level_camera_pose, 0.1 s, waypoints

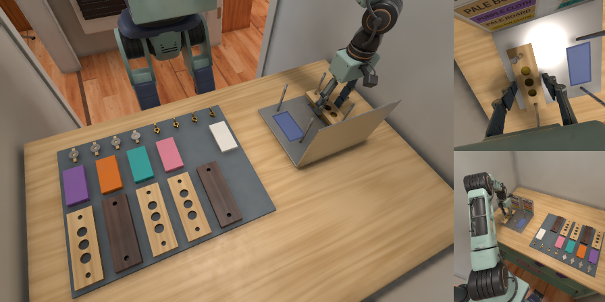R 346 552 529, 0 100 0, -91 0 -41, 67. Base. Camera 605, 4 84 53, 100 -5 0
R587638382500600500409500459067 B500500500

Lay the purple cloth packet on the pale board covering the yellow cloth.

R580631380500600500409500459067 B501501500
